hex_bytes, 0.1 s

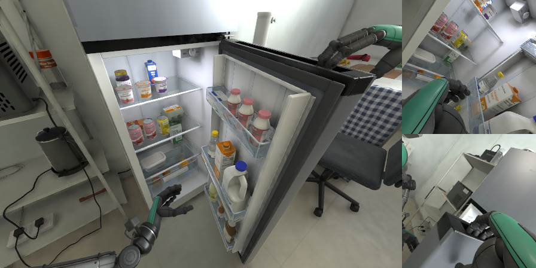R 286 108 330, -57 82 9, -81 -58 12, 56, tips 15 11 124, 21 82 125, 4 82 125, -13 82 122, -27 85 109. L -62 507 298, 87 17 47, 49 -13 -86, 80, tips 15 1 124, 21 -94 126, 4 -94 125, -13 -95 122, -28 -96 107. Base. Head 0 24. Camera 614, 0 61 79, 100 0 0

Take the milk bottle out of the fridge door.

8008008008008008006A080080080080080080080080080080080080080080080080B7C991078A7E680C2A3800800800800800800800800800800800800800800800800800800800800
